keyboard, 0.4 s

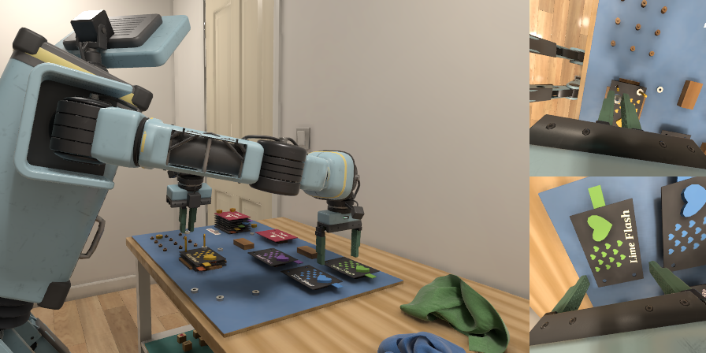R 195 314 952, 0 100 1, -86 0 -52, 106. L -214 257 1017, -12 97 19, 85 0 53, 13. Base. Camera 358, 0 11 99, 100 -1 0

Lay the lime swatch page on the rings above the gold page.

R> f10 x10 L> a5 f5 w7 x13
